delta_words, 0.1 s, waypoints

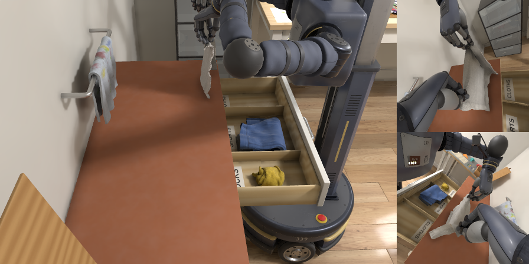R 32 535 1366, 0 100 0, 7 0 -100, 0, tips 13 46 123, 22 47 124, 1 53 128, -13 47 122, -27 49 109. L 43 565 1189, 0 100 -1, 64 0 -77, 0, tips 13 -49 122, 22 -48 125, 2 -52 126, -13 -47 122, -28 -49 110. Base. Camera 1550, 0 63 77, 100 0 0

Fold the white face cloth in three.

R left 24 down 16 ccw 8 open 1t508536476i497479488m505482490r500500500l500500500 L left 23 down 10 cw 1t508468478i497522488m503514492r500500500l500499500 B500500500
